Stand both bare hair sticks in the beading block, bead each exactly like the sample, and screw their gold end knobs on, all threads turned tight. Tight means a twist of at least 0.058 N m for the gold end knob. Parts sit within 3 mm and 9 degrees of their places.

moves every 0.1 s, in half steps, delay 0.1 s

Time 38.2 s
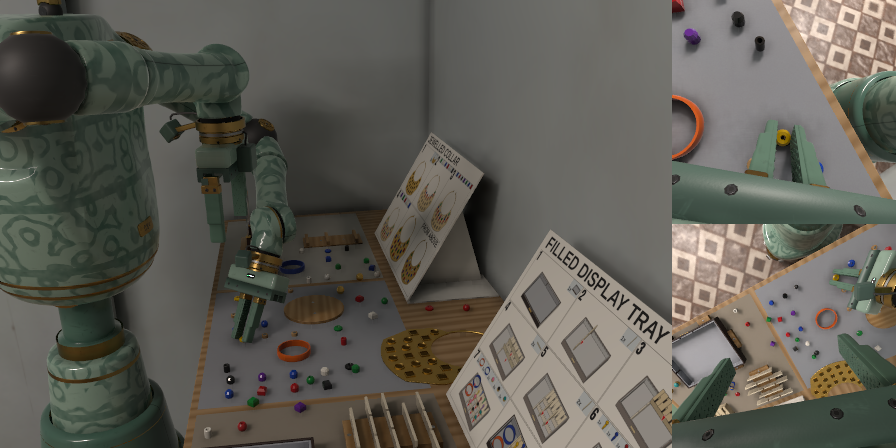C519 R455577482500600500513500599110e421515418 L449646517471586459418500557016e452570606

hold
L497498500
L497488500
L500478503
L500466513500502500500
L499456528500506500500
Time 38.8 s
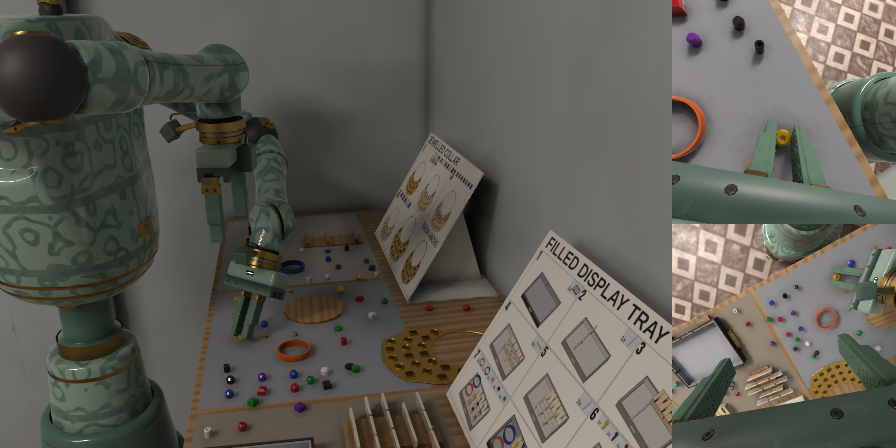C519 R455577482500600500513500599110e421515418 L449643517472586459417500556016e452569607

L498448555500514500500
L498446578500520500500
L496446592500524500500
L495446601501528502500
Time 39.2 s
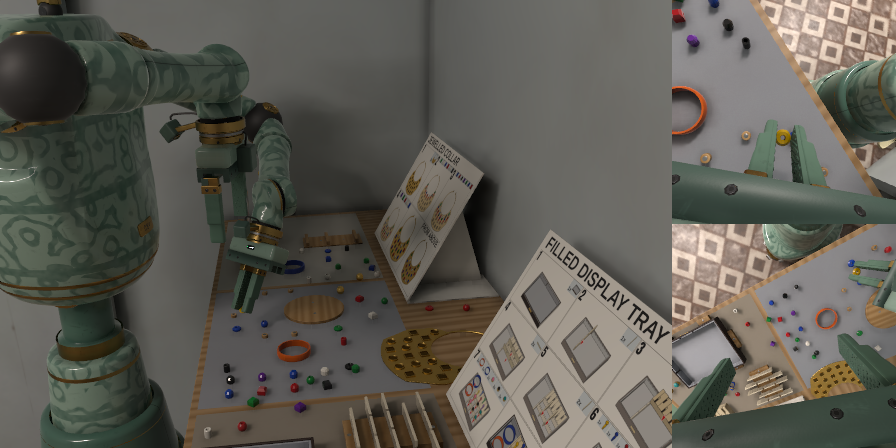C519 R456577482500600500513500599110e421515418 L449633528469587461422501563016e455562617

L494448603501530502500
L496448605500532503500
L496448605500534503500
L496448605501534502500
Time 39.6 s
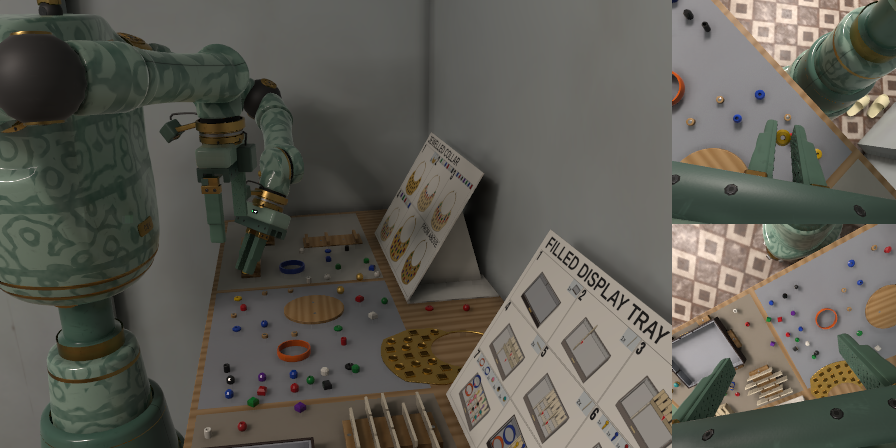C519 R456577482500600500513500599110e421515418 L448622549462587468437501577016e453550634

L496448605501534502500
L496448605501534502500
L496450605501534502500
L497450604501532502500
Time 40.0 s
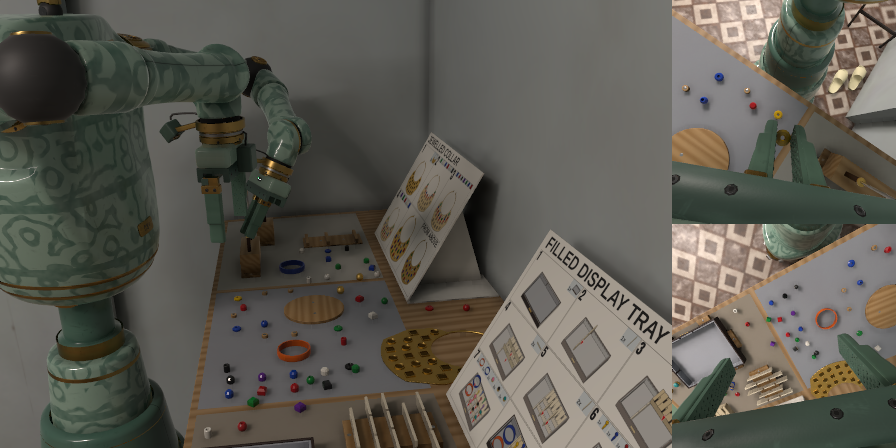C519 R455577482500600500513500599110e421515418 L448611571456587478457501590016e447539647

L496452602501528502500
L498454598501524502500
L497464584501518502500
L496474564502514503500
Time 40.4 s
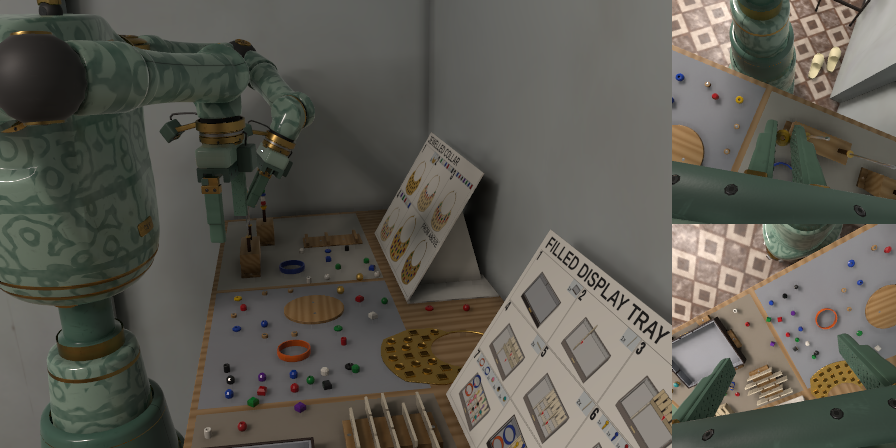C519 R455577482500600500513500599110e421515418 L448601592452587487475501597016e437530658

L498490540
L502502522
hold
hold
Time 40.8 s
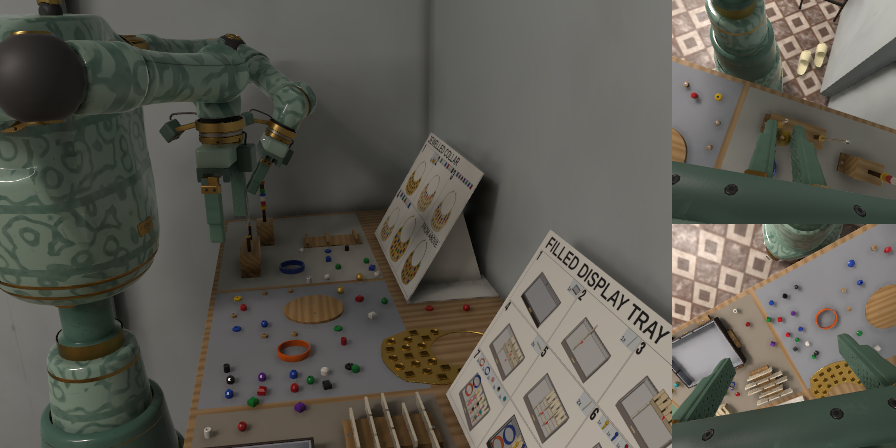C519 R455577482500600500513500599110e421515418 L448599602451586491481500598016e433528662

hold
L492500499
L482502496
L476506496
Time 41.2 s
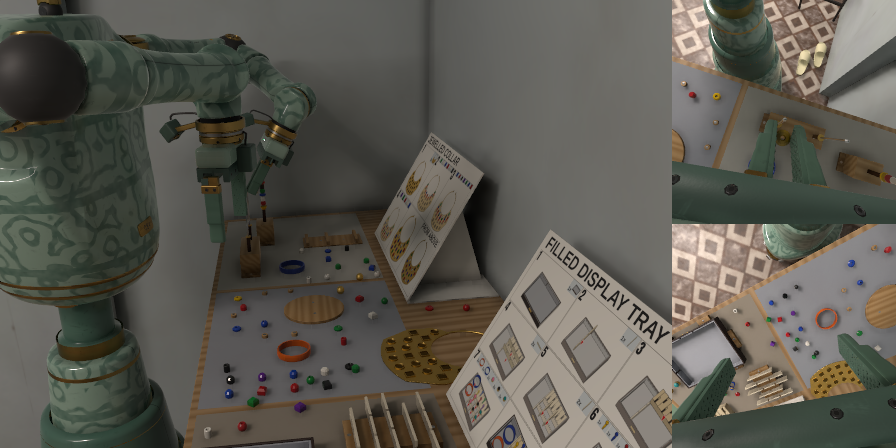C519 R455577482500600500513500599110e421515418 L447599602450586491481500598016e433528662

L475508497
L482508496
L492508499
L497510500
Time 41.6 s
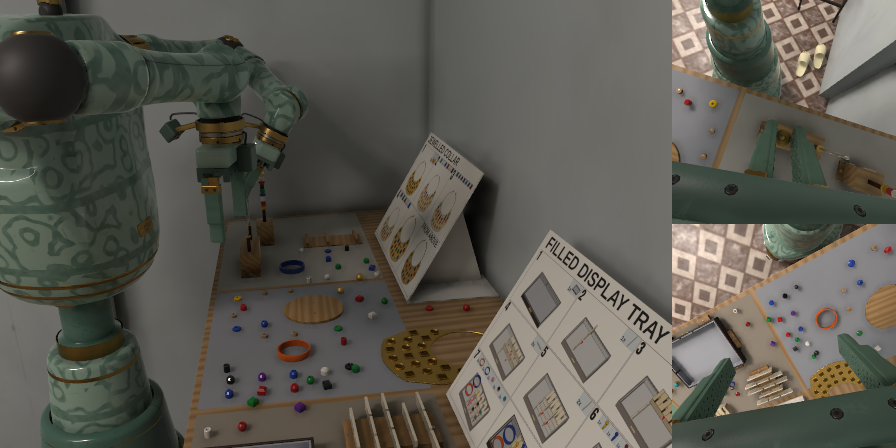C519 R455577482500600500513500599110e421515418 L443601601451586491481500598016e431529663

L500514500
L500528500
L500542500
L500556500
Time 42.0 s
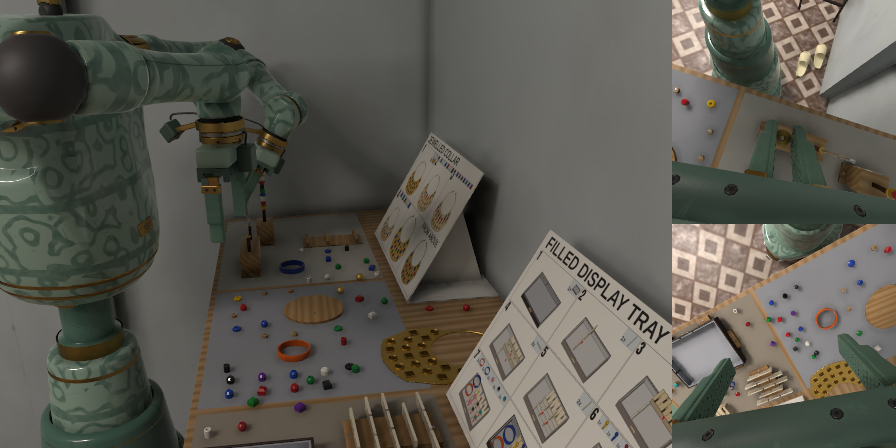C519 R455577482500600500513500599110e421515418 L442604601450586491481500598016e432530662

L502564499
L500564500
L500558500
L500542500
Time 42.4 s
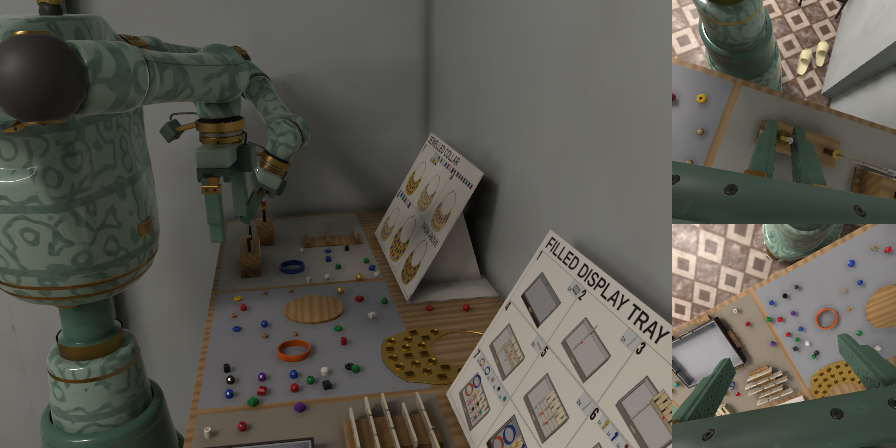C519 R456577482500600500513500599110e421515418 L442617601450586491482500598016e435535660

L500526500500500497510
hold
L500502500
hold
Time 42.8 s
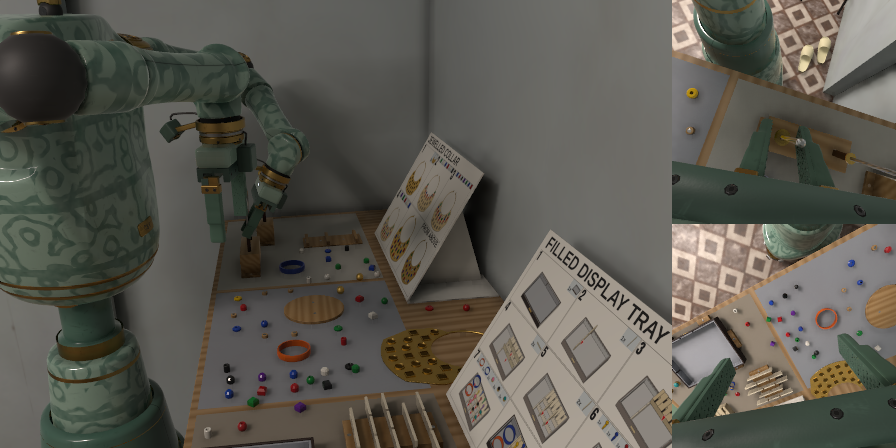C519 R456577482500600500513500599110e421515418 L443624601451587491482500598026e436538658

hold
hold
L506496501
L517490502
L528480501
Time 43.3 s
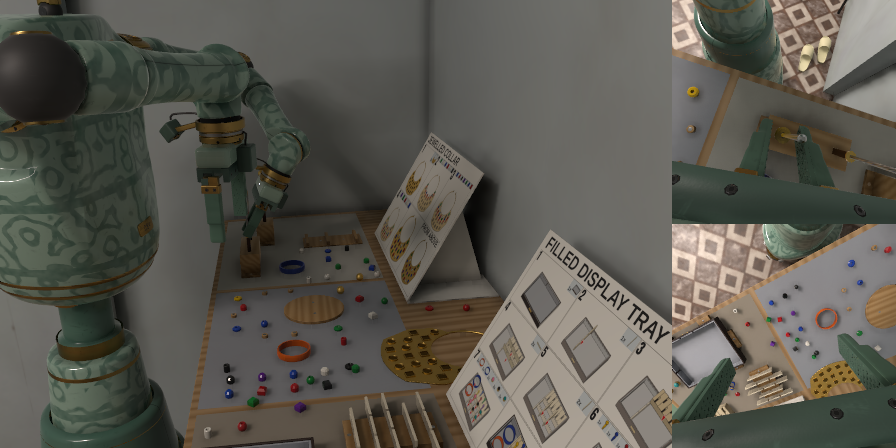C519 R455577482500600500513500599110e421515418 L444623601451587491481500598026e436538658

L536466494
L534446479
L529432459
L526432439e536474472
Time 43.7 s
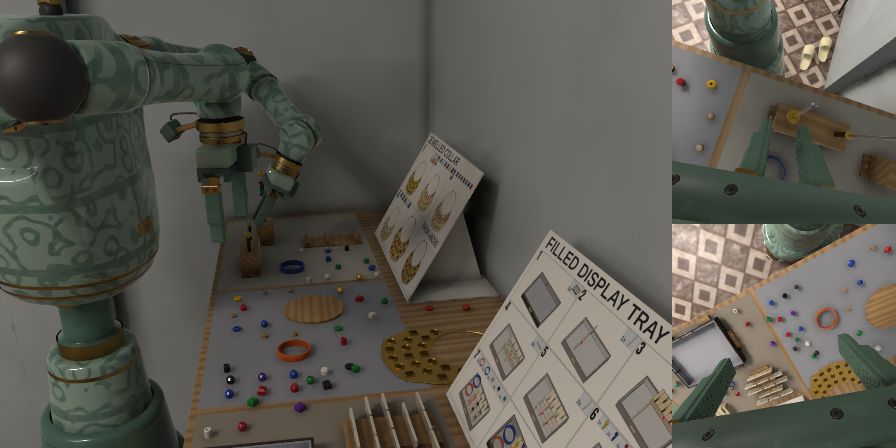C519 R456577482500600500513500599110e421515418 L451614598451587491481500598026e438535657

L524442423
L520454408
L513466403
L499478402
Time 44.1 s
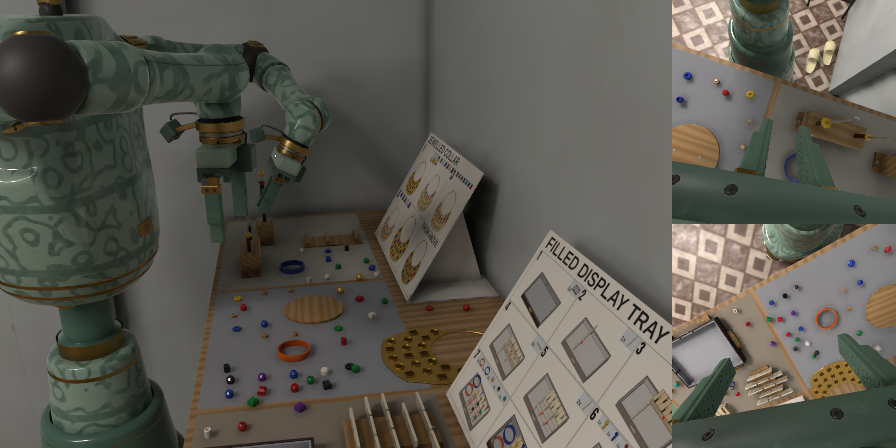C519 R456577482500600500513500599110e421515418 L455603581451587491482499598026e447532648

L485488400
L472496400
L464504402
L457510406
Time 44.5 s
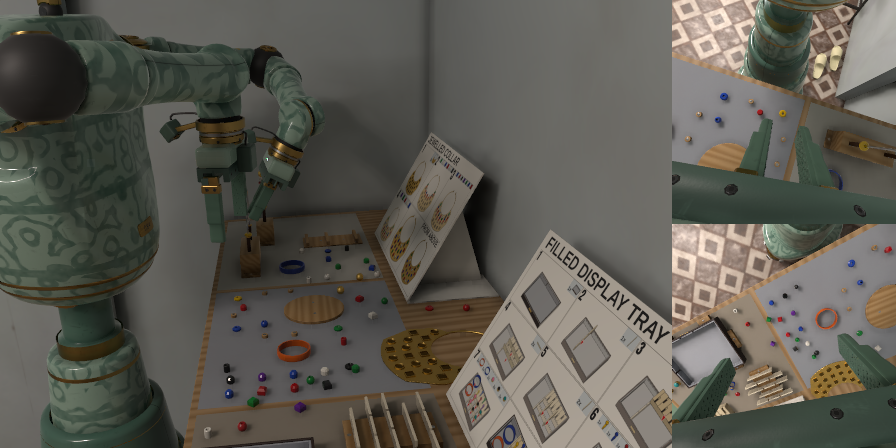C519 R456577482500600500513500599110e421515418 L451601558451587491482499598026e458535630

L457516412
L461522427
L467526445
L479524466
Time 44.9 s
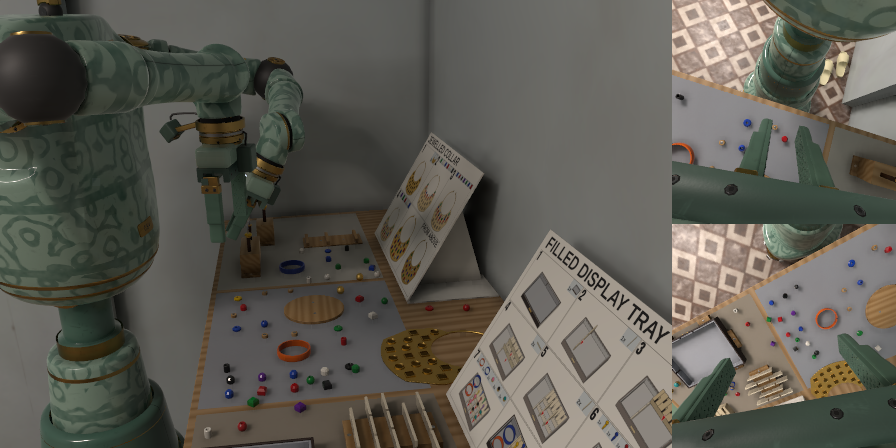C519 R455577482500600500513500599110e421515418 L443604543451587491482499598026e462539620

L489518483
L495510494
hold
hold
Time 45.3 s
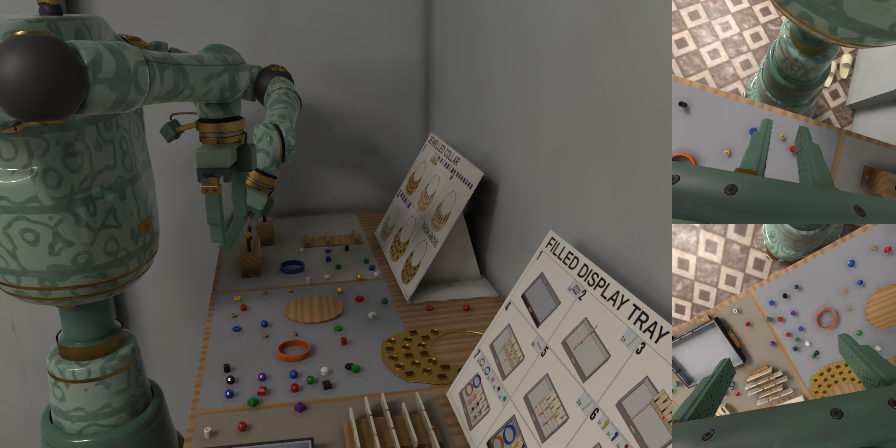C519 R456577482500600500513500599110e421515418 L441608540451587491481500598026e462543615

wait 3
L498500501
hold
L498500501
hold
hold
B500500502
B501500509
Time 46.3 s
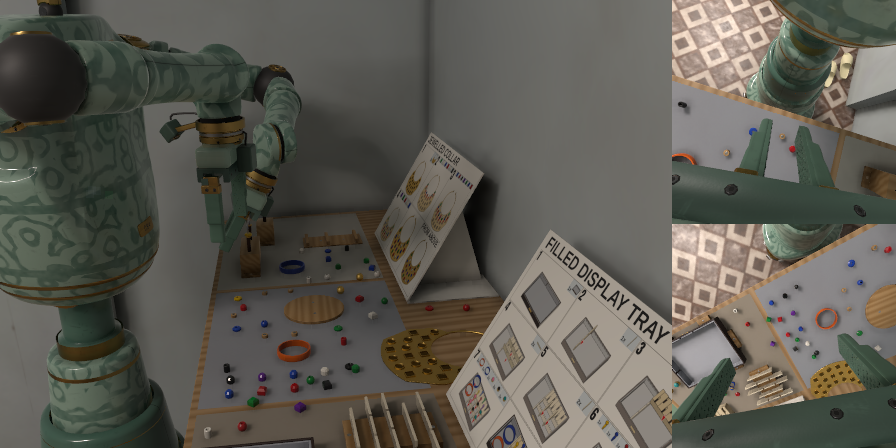C519 R456577482500600500513500599110e421515418 L441608540451587491481500598026e462543616

B502500519
B503499530
B504499540
B504499549
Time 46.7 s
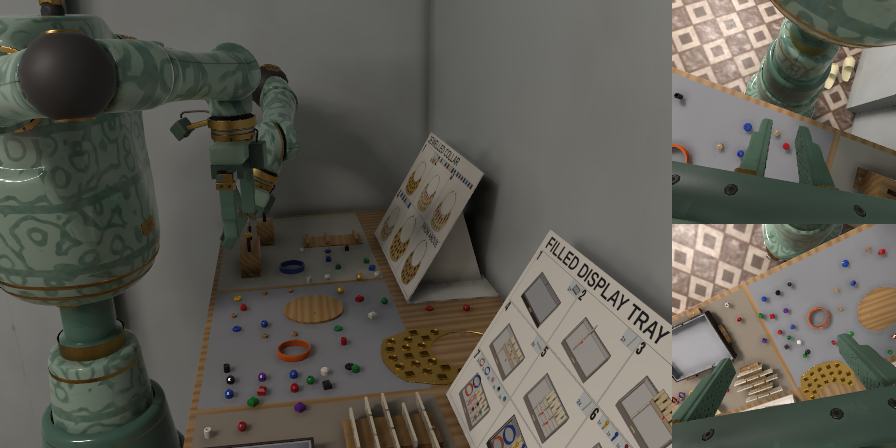C519 R460577487500600500506500600110e428515420 L441608544452587487475500597026e459543620

B505499558
B506499565
B506498572
B507498577
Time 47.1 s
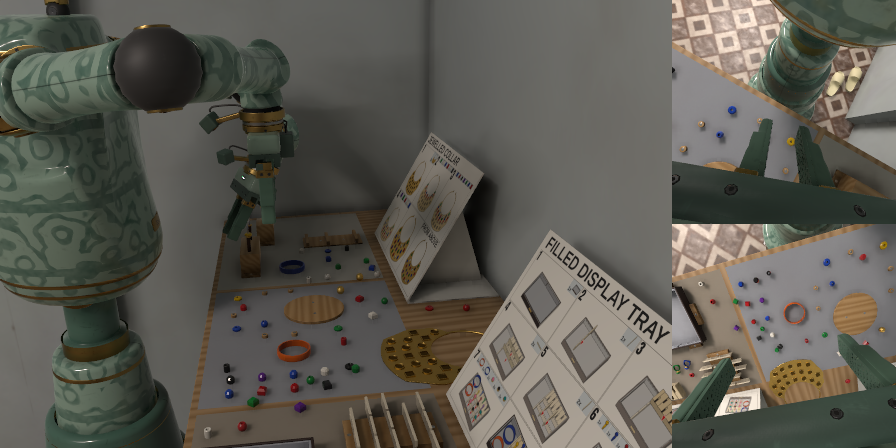C519 R470577503500600500489500599110e449515431 L442608556455587479458500591026e447543633

B507499580
B507499582
B507498583
B508498583
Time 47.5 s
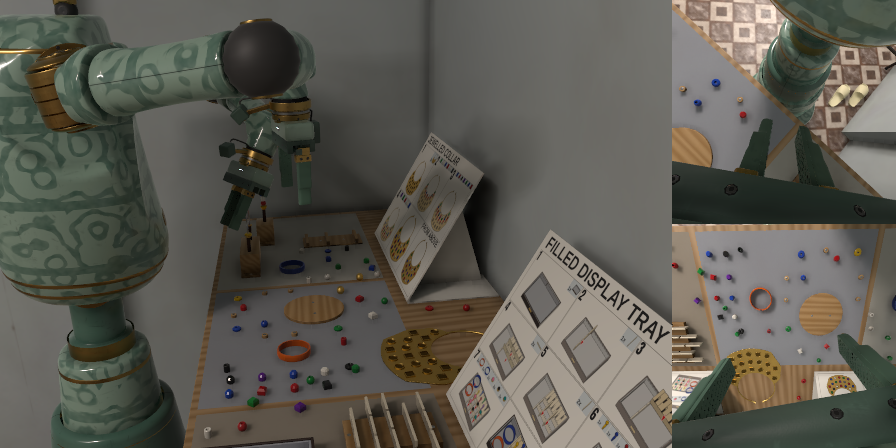C519 R479577529500600500463500593110e480515457 L438608573462587468436500577026e420543649

B508499580
B507499576
B506498572
B506498566
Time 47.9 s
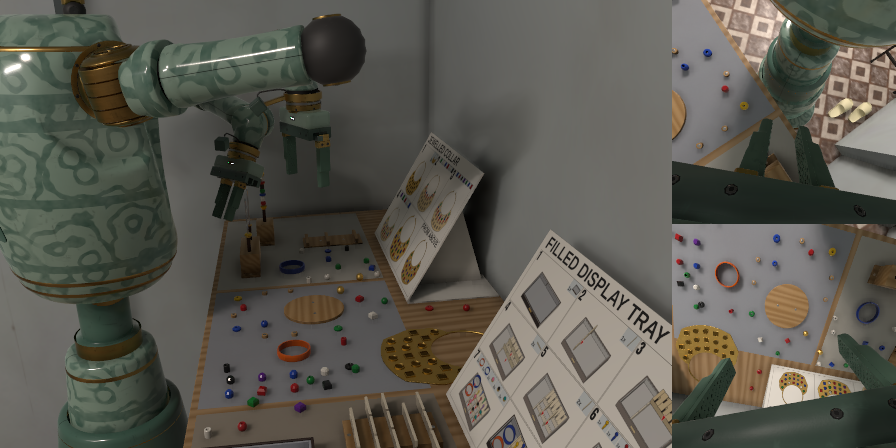C519 R482577550500600500445500584110e495515476 L433608585469587461422500562026e402543656

B505499558
B504499550
B504499541
B503499531
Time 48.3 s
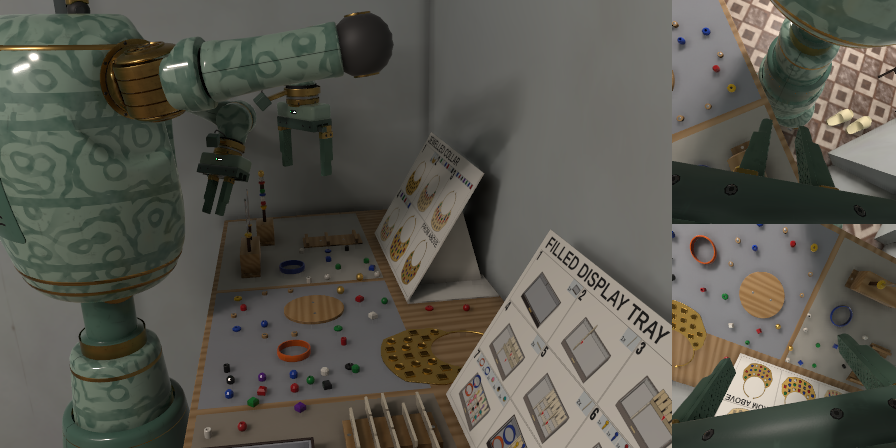C519 R480577567500600500432500574110e506515498 L426608593476587456413500549026e384543658

B502500520
B501500510
hold
hold
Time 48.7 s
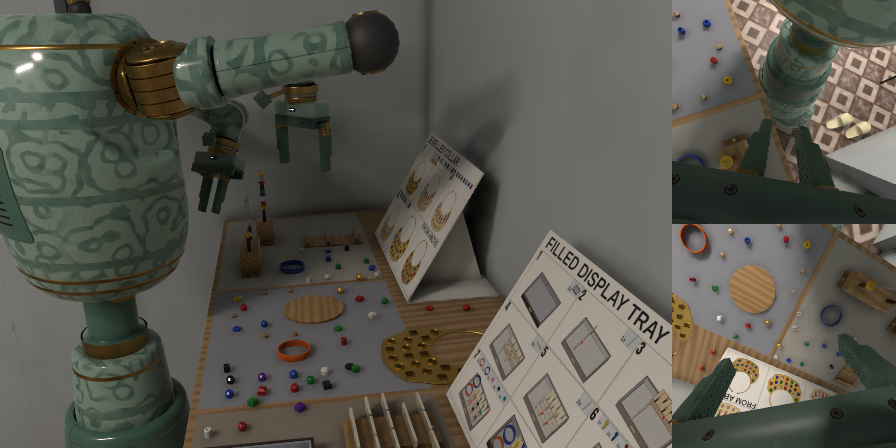C519 R479577573500600500429500570110e510515507 L424608596478587455410500544026e377543659

hold
hold
hold
L503502490
L510504477500498500500
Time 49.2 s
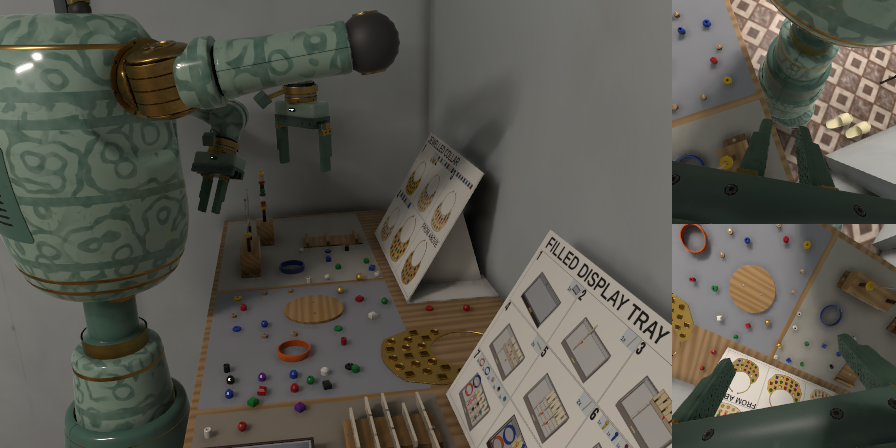C519 R479577573500600500429500570110e510515507 L424608596478587455410500544026e377543659

L522508457500488500500
L533512439500476500500
L544512420500460500500
L550514408500446500500
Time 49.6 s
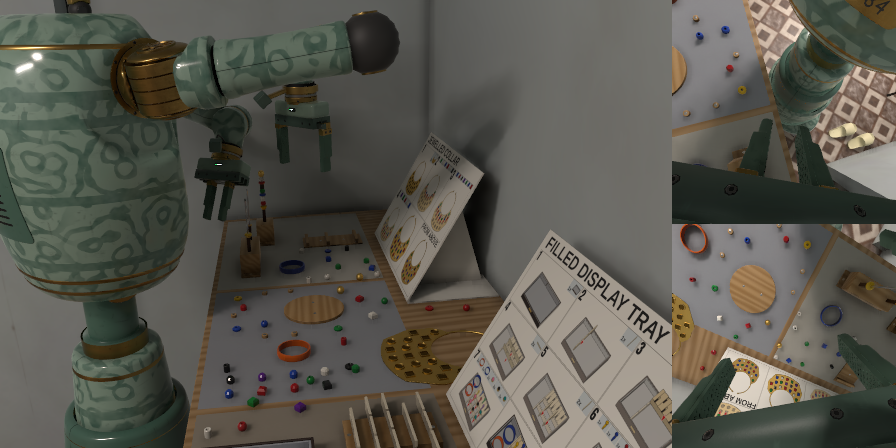C519 R479577573500600500429500570110e510515507 L430610586483587453406500534026e381547655

L550534408502438499500
L546556419502434499500
L536580436499434498500
L527594453499438498500
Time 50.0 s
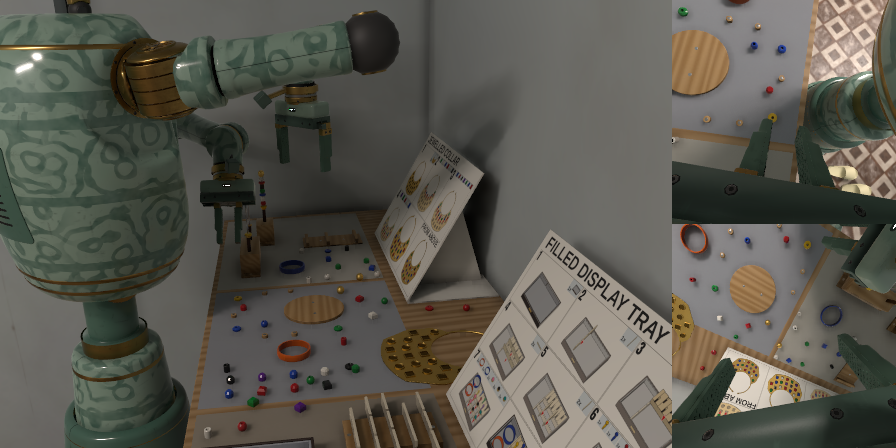C519 R479577573500600500429500570110e510515507 L440619568504587451400499490026e387558647

L517592469500450497500e471580457
L511578481502466499500e473564463
L505556491502482499500e482540474
L503536498e490520487
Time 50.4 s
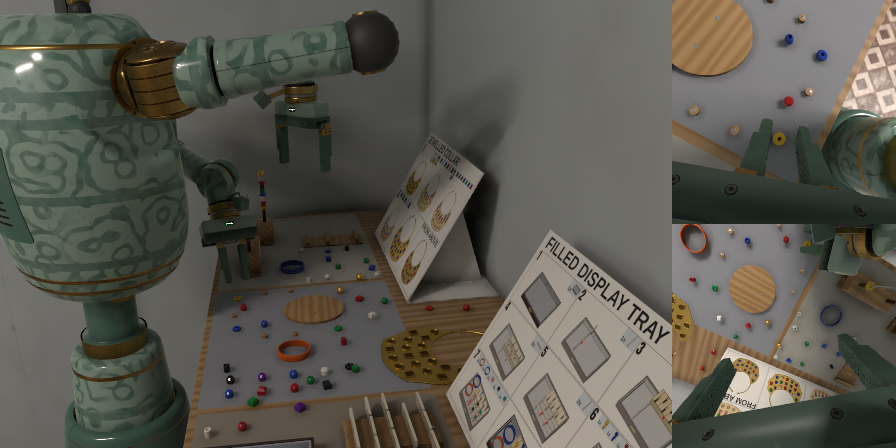C519 R479577573500600500429500570110e510515507 L443637561519587454408499460026e382574638

L501518502e495508497
L498506501e497502500
hold
hold
L496506501500498500500
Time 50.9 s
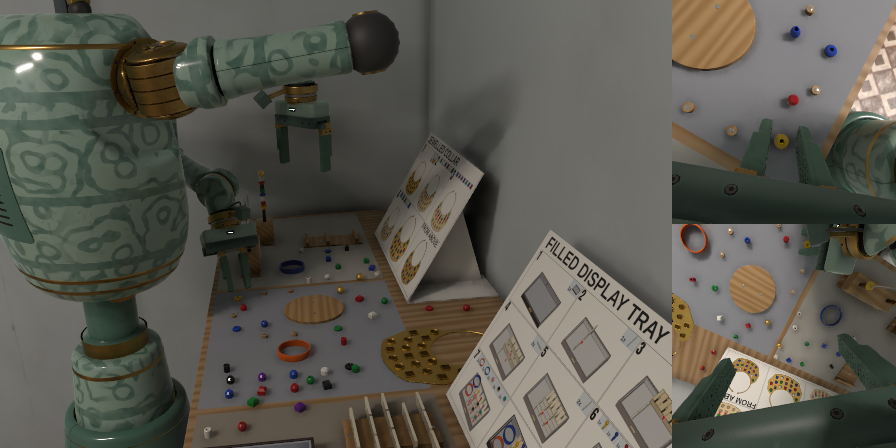C519 R479577573500600500429500570110e510515507 L443640561520587454409500459026e381577636

L495510504
L495518504
L495522504
L496520501
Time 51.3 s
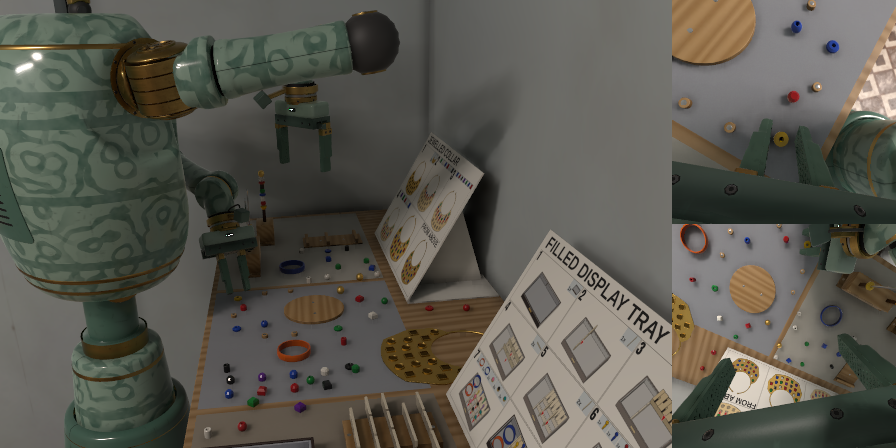C519 R479577573500600500429500570110e510515507 L442642562521587455409500458026e380578636

L497514500
hold
hold
hold
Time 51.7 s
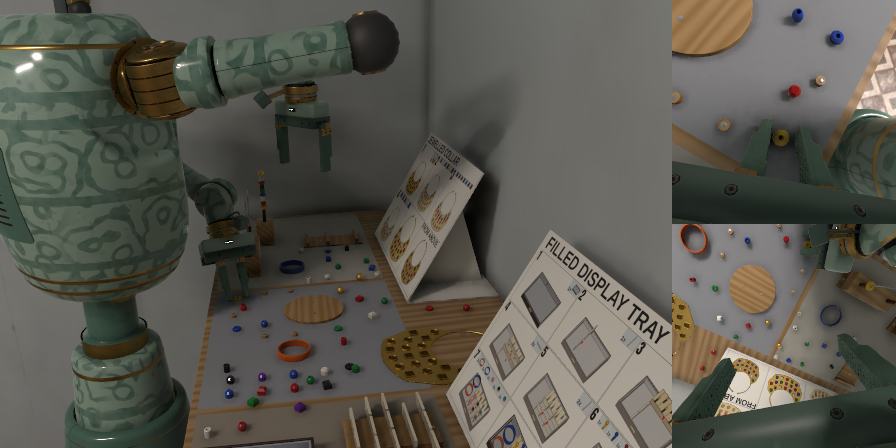C519 R479577573500600500429500570110e510515507 L442645562521587455409500458026e379579635

L501500502500500500487
hold
hold
hold
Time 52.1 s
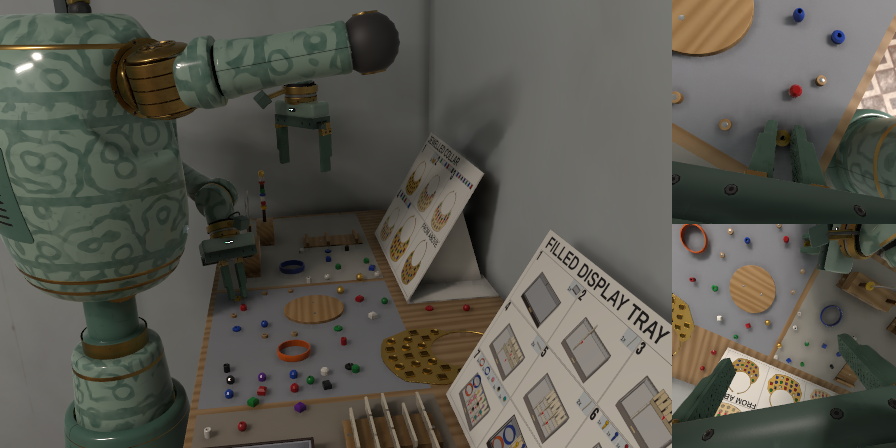C519 R479577573500600500429500570110e510515507 L442645562521587455409500458016e379579635

L499494498
L499484498
L498468501
L498448504
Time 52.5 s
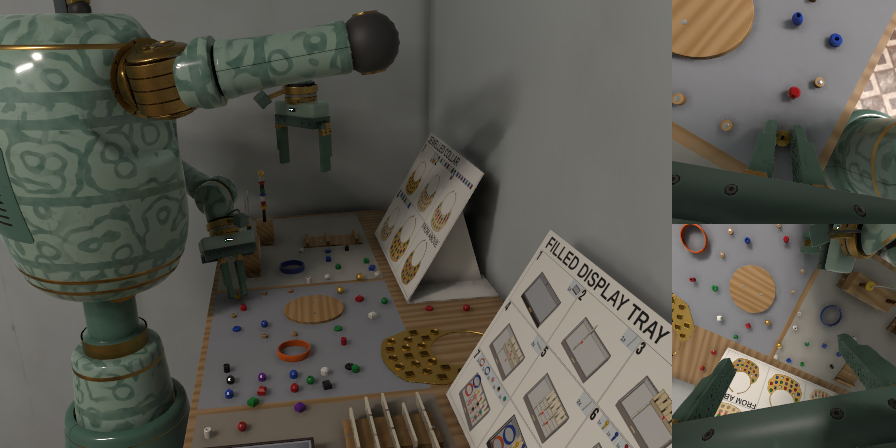C519 R479577573500600500429500570110e510515507 L442643562521587455409500458016e379578636

L495428507
L491410512
L490398516
L490394520
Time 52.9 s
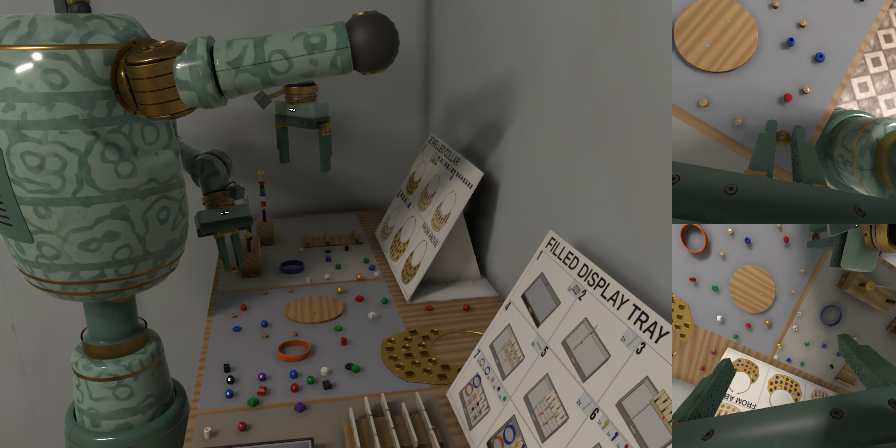C519 R479577573500600500429500570110e510515507 L441627564521587455409500458016e380572641

L491398530
L492404545
L496418564
L503438584
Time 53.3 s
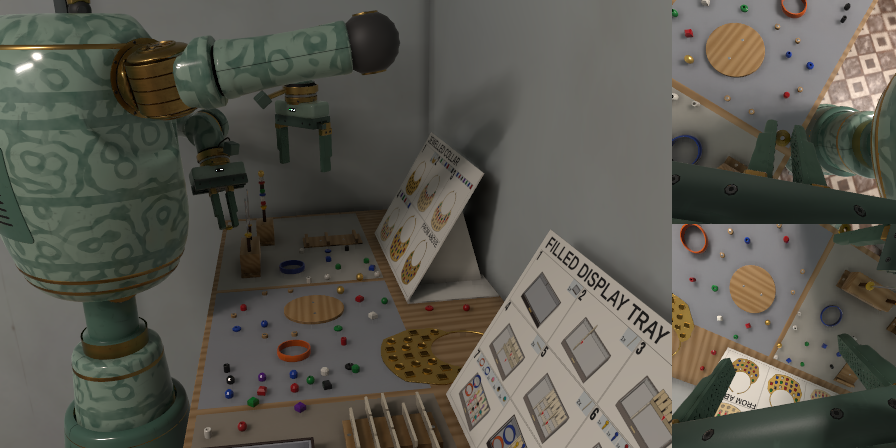C519 R479577573500600500429500570110e510515507 L439606572521587455409500458016e380560650

L505458598
L507472603
L507482606
L505488608
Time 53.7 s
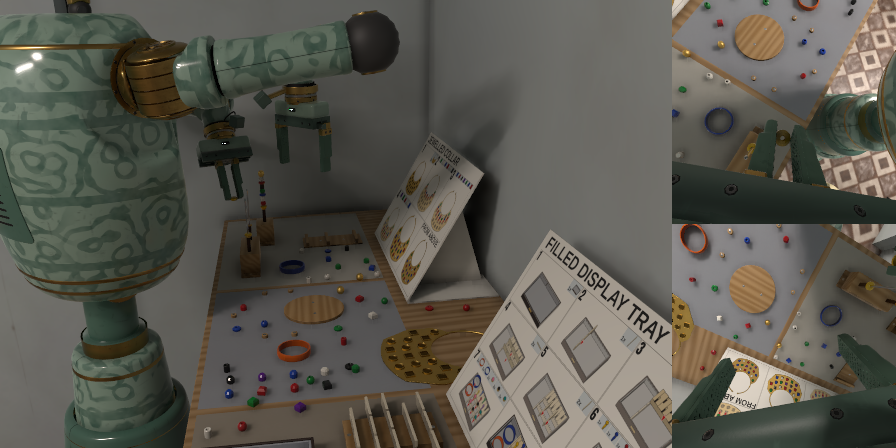C519 R479577573500600500429500570110e510515507 L441598592521587454409500458016e371551659

L503492607
L501494606
L500498594
L501502576
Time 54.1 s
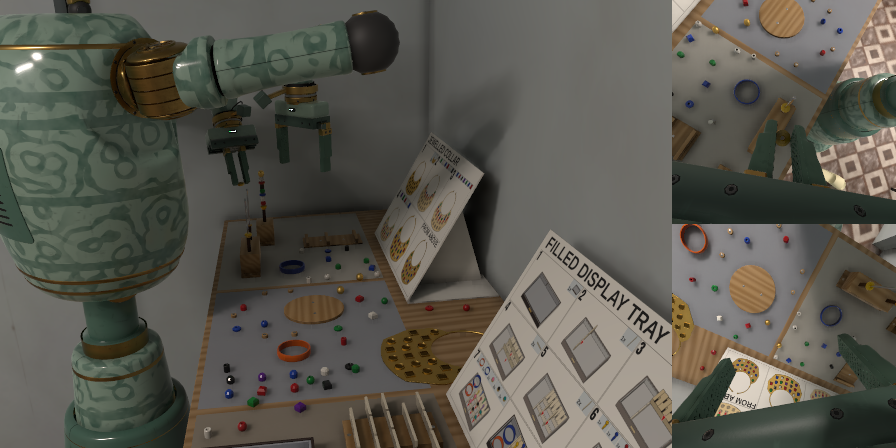C519 R479577573500600500429500570110e510515507 L441597615521587454409500458016e362546663

L501506553
L501512530
L500512513
hold
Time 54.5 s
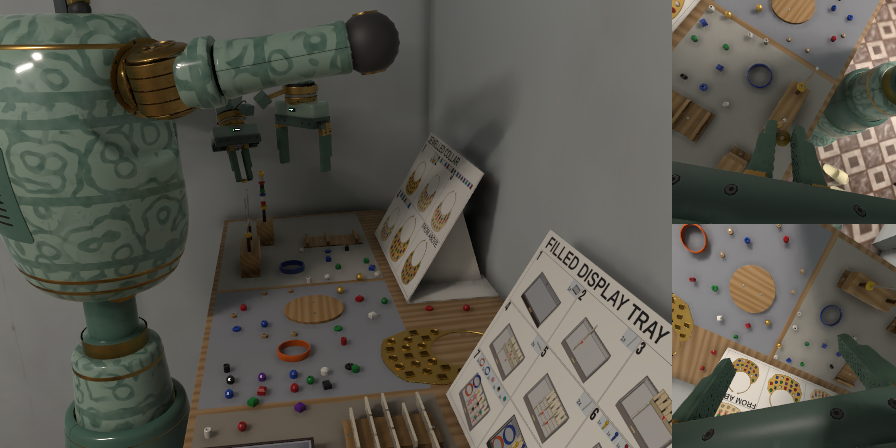C519 R479577573500600500429500570110e510515507 L442598625520587454409499458016e359544664

hold
hold
L503500490
L505502481
L509502475
